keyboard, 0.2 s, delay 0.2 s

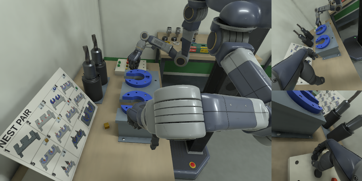R 13 599 976, 0 100 0, -67 0 -74, 18, tips 15 28 124, 25 61 126, 7 61 125, -9 40 60, -21 40 55. L 45 365 257, 0 100 0, 30 0 -95, 73, tips 14 -3 124, 24 -90 125, 6 -91 125, -10 -40 66, -21 -39 60. Base. Camera 656, 2 64 77, 100 -3 0

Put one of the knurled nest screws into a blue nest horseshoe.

R> r38 s3 q3 x15 little 0 1 -1
